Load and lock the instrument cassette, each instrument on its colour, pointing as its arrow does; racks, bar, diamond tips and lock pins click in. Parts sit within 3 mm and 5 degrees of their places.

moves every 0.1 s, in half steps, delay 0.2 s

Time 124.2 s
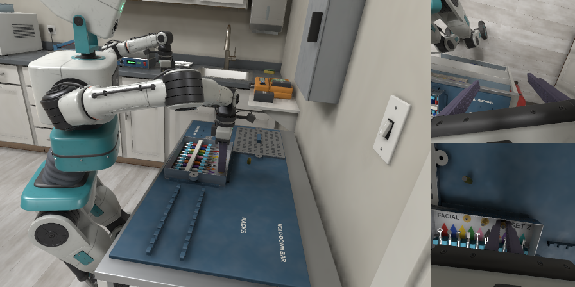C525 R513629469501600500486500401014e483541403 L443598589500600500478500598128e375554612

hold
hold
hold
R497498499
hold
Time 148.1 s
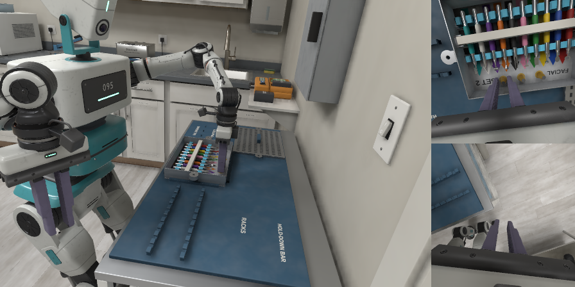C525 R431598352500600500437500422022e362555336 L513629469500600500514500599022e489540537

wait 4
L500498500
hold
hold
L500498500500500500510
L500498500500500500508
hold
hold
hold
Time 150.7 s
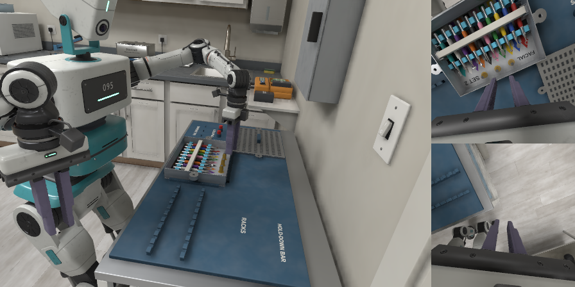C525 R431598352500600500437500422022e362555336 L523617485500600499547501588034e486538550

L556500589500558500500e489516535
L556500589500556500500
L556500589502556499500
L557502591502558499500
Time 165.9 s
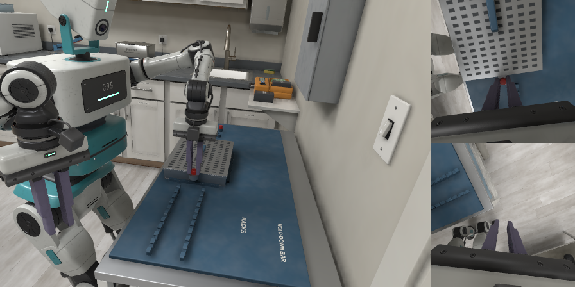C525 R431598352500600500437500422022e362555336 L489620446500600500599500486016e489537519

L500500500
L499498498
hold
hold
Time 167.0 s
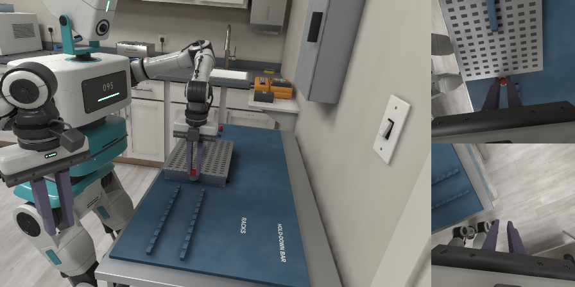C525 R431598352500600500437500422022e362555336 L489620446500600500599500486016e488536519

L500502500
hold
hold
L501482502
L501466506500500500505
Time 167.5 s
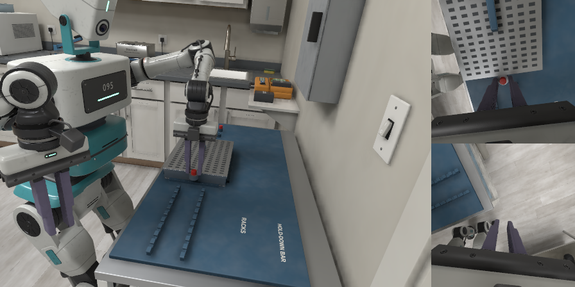C525 R431598352500600500437500422022e362555336 L489620445500600500599500486027e488536519

L506470528
L510486554
L517496580e498494575
L521498598e493496595
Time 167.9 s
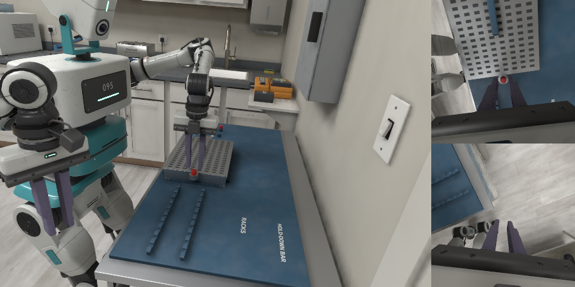C525 R431598352500600500437500422022e362555336 L489615448500600500599500486030e488534522

L522498606e487504601
L523500608e481510602
L524500605e475514598
L521500604e469516594
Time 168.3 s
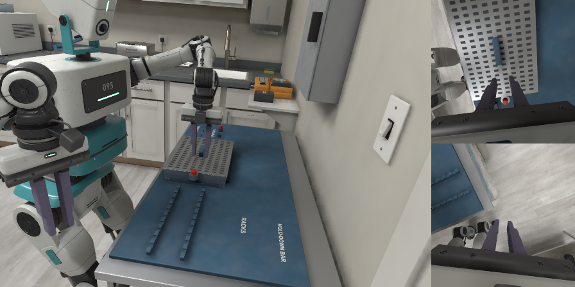C525 R431598352500600500437500422022e362555336 L494614468500600499599500486032e486534542

L522500606e464520592
L522502606e459524587
L522500606e454526581
L524500605e450530576
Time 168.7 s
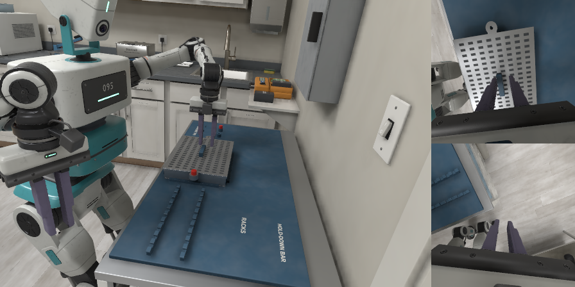C525 R431598352500600500437500422022e362555336 L498614491500600499599500486032e479538564

L522500606e447532569
L524500605e445530563
L524500605
L524500605
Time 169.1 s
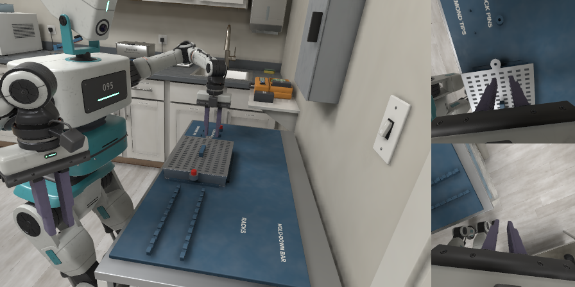C525 R431598352500600500437500422022e362555336 L503614515500600499599500486032e468545581

L522500606
L524500605
L524500605
L523502603
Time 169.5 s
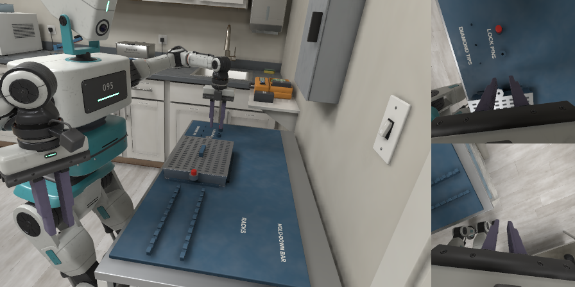C525 R431598352500600500437500422022e362555336 L508614538500600499599500486032e456553592

L521504598
L519510583
L513522555
L507530527
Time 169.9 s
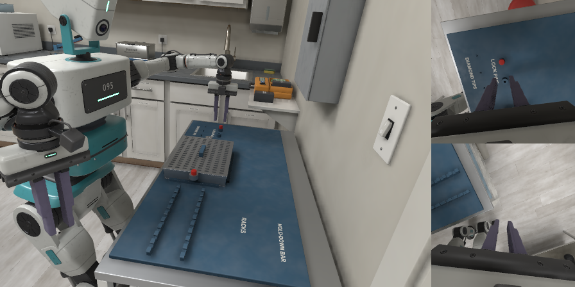C525 R431598352500600500437500422022e362555336 L513615560500600499599500486032e448559597

L502522510
hold
hold
hold
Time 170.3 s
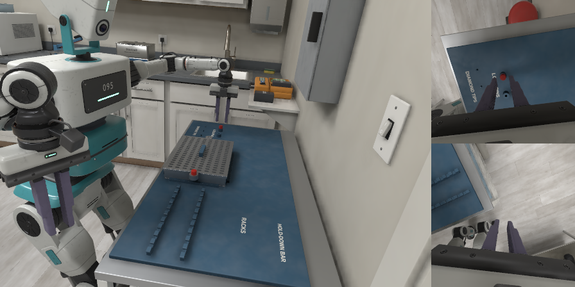C525 R431598352500600500437500422022e362555336 L514620569500600500599500486032e446561598

L500516500
L501530502
L501536502
L500532500
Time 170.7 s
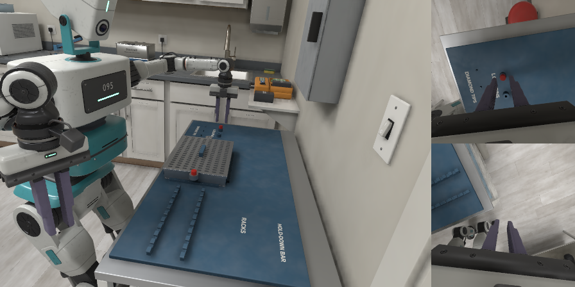C525 R431598352500600500437500422022e362555336 L514621568500600500599500486032e445561598

L500518500
L500506500
hold
L500500500500500500468
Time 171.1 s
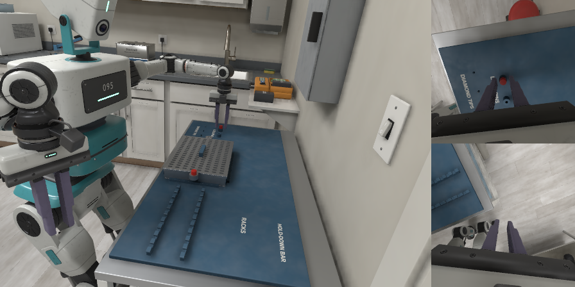C525 R431598352500600500437500422022e362555336 L514627569500600500599500486032e445561598

hold
hold
hold
hold
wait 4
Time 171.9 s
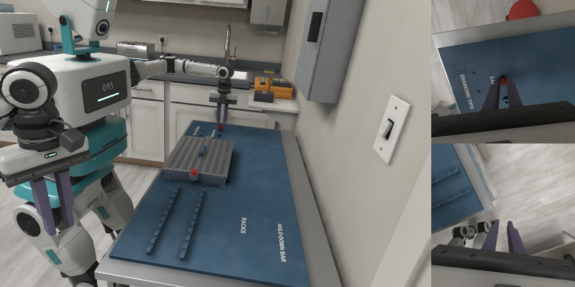C525 R431598352500600500437500422022e362555336 L514627569500600500599500486017e445561598

hold
L500476500
L499450498
L497426493
L492416482
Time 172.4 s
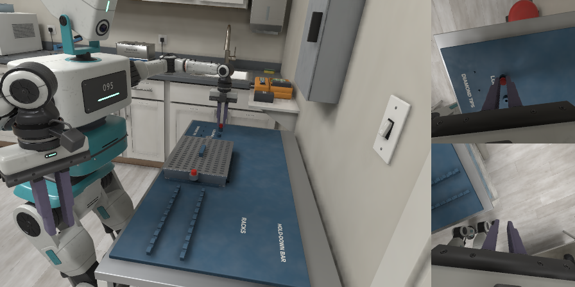C525 R431598352500600500437500422022e362555336 L514624569500600500599500486016e445561598

L485430456
L478456429
L472480410e522476486
L470494400e526472484
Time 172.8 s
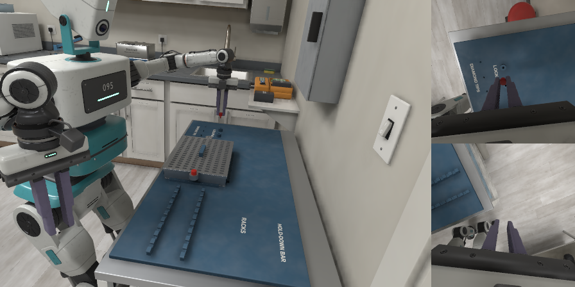C525 R431598352500600500437500422022e362555336 L512608562501600500599499486016e447559597

L468500396e531470480
L466502397
L468500401
L472502410
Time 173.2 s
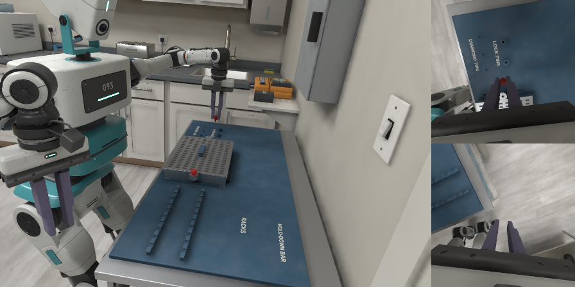C525 R431598352500600500437500422022e362555336 L505607540501600501599500486016e453553594

L482512438
L490522467
L496516486
L498506496
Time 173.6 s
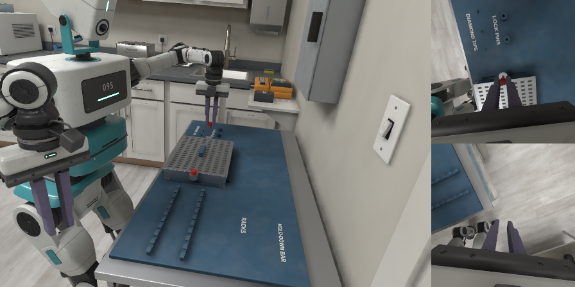C525 R431598352500600500437500422022e362555336 L500608524500600501599500486016e461548588

hold
hold
L501512502
L501524502
L501530502
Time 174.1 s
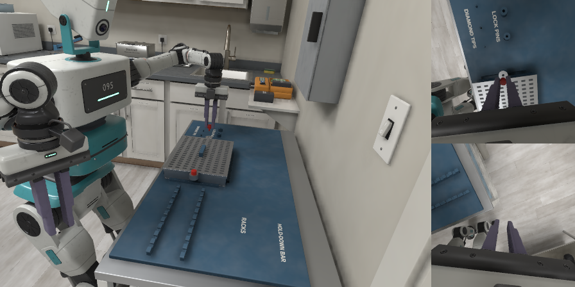C525 R431598352500600500437500422022e362555336 L500610523500600500599500486016e462548587

L501530502e498500501
L500526500
L502518499
L500518500
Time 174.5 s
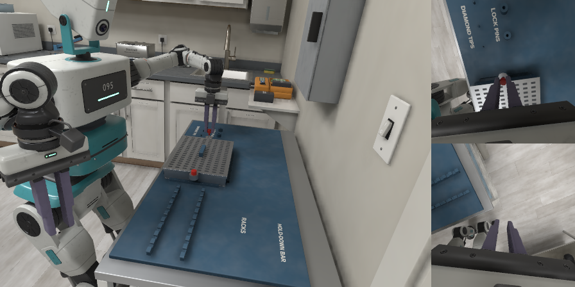C525 R431598352500600500437500422022e362555336 L500616523500600500599500486016e462549588

L500520500
L500524500
L500526500
L500524500
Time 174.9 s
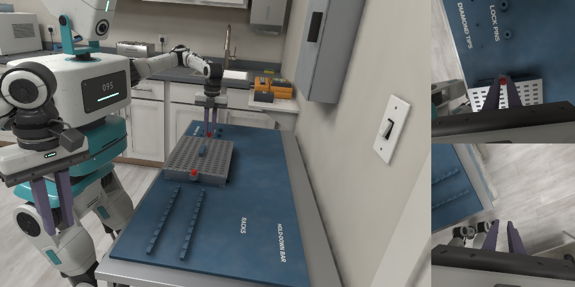C525 R431598352500600500437500422022e362555336 L500619523500600500599500486016e462549587

hold
L500508500
L500498500
L500496500
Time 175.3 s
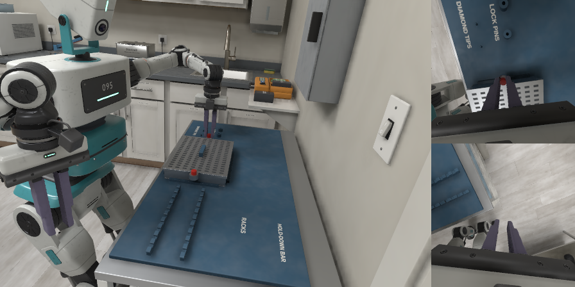C525 R431598352500600500437500422022e362555336 L500620523501600500599499486016e462550587

hold
hold
hold
L500496500500500500511
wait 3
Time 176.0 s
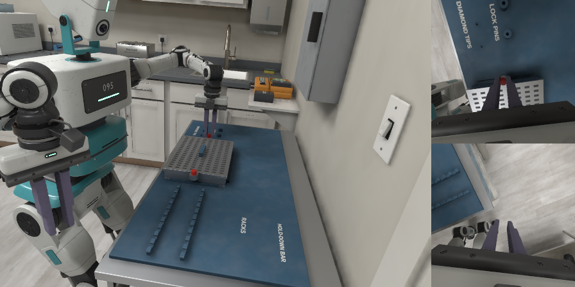C525 R431598352500600500437500422022e362555336 L500620523500600500599500486016e462550588

hold
hold
hold
hold
L500480500
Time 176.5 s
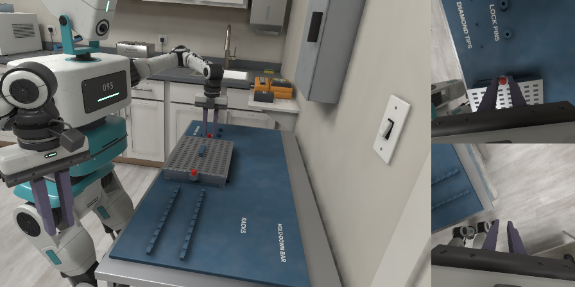C525 R431598352500600500437500422022e362555336 L500620523500600500599500486027e462550588

L499454503
L496430515
L490418533
L482428560
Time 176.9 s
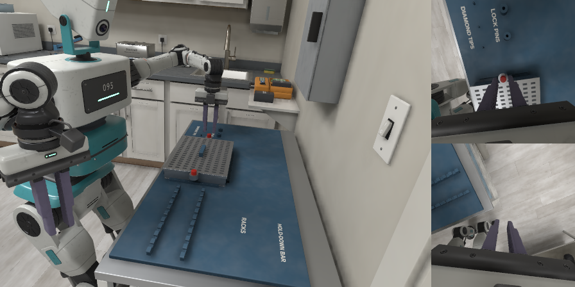C525 R431598352500600500437500422022e362555336 L500613524500600500599500486027e462549588

L477450578
L478472570
L484486553501500502500
L491496530
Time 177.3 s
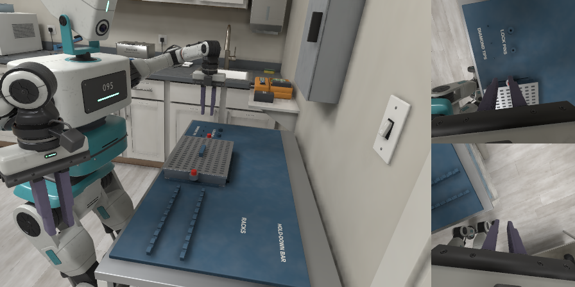C525 R431598352500600500437500422022e362555336 L496599537501600500599499486027e453552594

hold
hold
L500500500
hold
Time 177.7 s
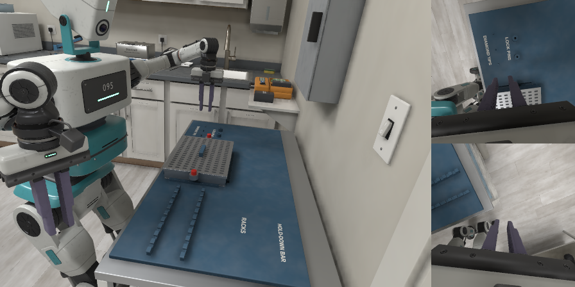C525 R431598352500600500437500422022e362555336 L494598542500600500599500486027e449556597

hold
hold
hold
hold
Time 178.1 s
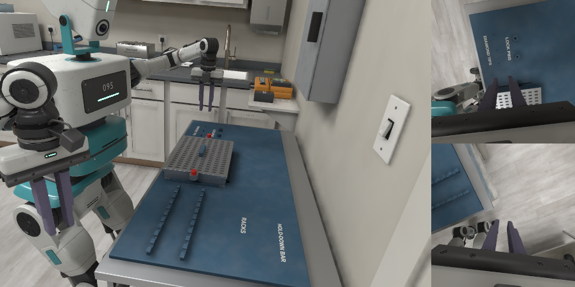C525 R431598352500600500437500422022e362555336 L494598542500600500599500486027e449556596

hold
hold
hold
hold
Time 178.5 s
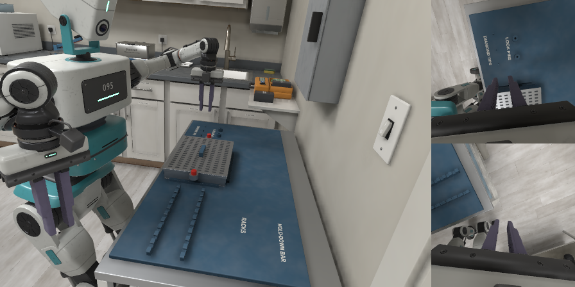C525 R431598352500600500437500422022e362555336 L494598542500600500599500486027e449556596

done
